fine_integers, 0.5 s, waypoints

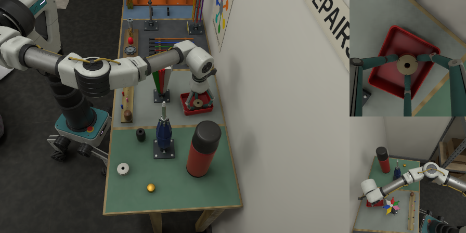R 728 40 19, 7 10 -99, 46 -88 -6, 48, tips 0 -31 199, 26 15 199, -26 15 199. Base. Camera 788 -625 911, -13 53 -84, 95 30 4
72758,3965,1941,-29675,-7223,-1375,4830,0,-3149,19865,2555,1537,19878,-2649,1480,19908,0,0,0

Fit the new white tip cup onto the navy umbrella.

69732,947,16030,-29692,-4949,-3564,5651,0,-3442,19966,3062,1719,19980,-3049,1738,19905,10,13,0
